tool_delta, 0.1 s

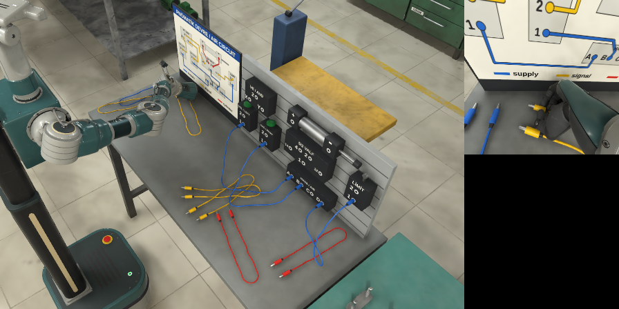R -200 1276 1515, -13 88 46, 96 0 27, 1, tips 18 35 106, 18 59 108, 6 43 74, -10 40 66, -21 39 59. Base. Camera 1277, 0 74 67, 100 0 0

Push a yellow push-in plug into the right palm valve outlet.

R500500500500500500499t500500500i501496500m500500500r500500500l500500500
